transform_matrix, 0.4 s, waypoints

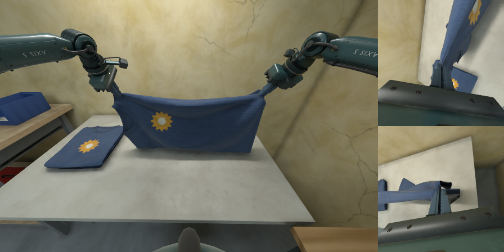R 640 -314 1137, 48 25 -84, 13 -97 -22, 3. L 642 306 1135, 50 0 -87, -87 0 -50, 3. Base. Head 0 34. Camera 118 0 1326, 82 0 -57, 0 -100 0
right matrix: 0.866 0.126 0.483 0.640 -0.002 -0.967 0.255 -0.314 0.499 -0.221 -0.838 1.137; gripper: 0.003
left matrix: 0.003 -0.866 0.500 0.642 -1.000 -0.002 0.002 0.306 -0.001 -0.500 -0.866 1.135; gripper: 0.003
base: 0.000 0.000 0.000
head: 0.001 0.601

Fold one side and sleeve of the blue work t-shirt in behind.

right matrix: 0.866 0.125 0.485 0.653 -0.003 -0.967 0.254 -0.314 0.501 -0.222 -0.837 1.138; gripper: 0.000
left matrix: 0.004 -0.865 0.501 0.655 -1.000 -0.003 0.003 0.305 -0.001 -0.501 -0.865 1.135; gripper: 0.000
base: -0.013 0.000 0.001
